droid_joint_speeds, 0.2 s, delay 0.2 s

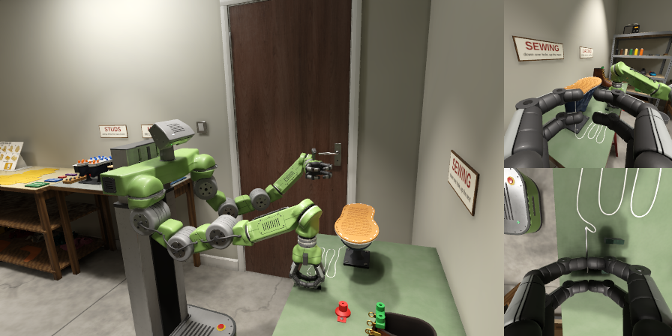R joints -4 56 44 14 63 -151 61, 673 -152 811, 0 0 -100, 99 11 0, 0, tips 18 -7 131, 18 6 131, -18 6 130, -18 -6 130. L joints 34 36 54 42 130 -113 79, 640 268 1076, 50 -87 0, -87 -50 0, 12, tips 18 14 131, 18 -14 131, -18 -14 131, -18 14 131. Torso joints 415. Base. Camera 890 -1037 1444, -40 89 -24, 92 40 -5

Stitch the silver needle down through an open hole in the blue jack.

[-0.12, -0.52, 1.03, -0.04, 0.00, -0.05, 0.38, 1.00, 0.000, 0.000, 0.000, 0.000, 0.000, 0.000, 0.000, 0.000, 0.000, 0.000, 0.000, 0.000, 0.00, 0.00, 0.00, 0.00, 0.00, 0.00, 0.00, 0.90, 0.000, 0.000, 0.000, 0.000, 0.000, 0.000, 0.000, 0.000, 0.000, 0.000, 0.000, 0.000, 0.000, 0.000, 0.000, 0.00]
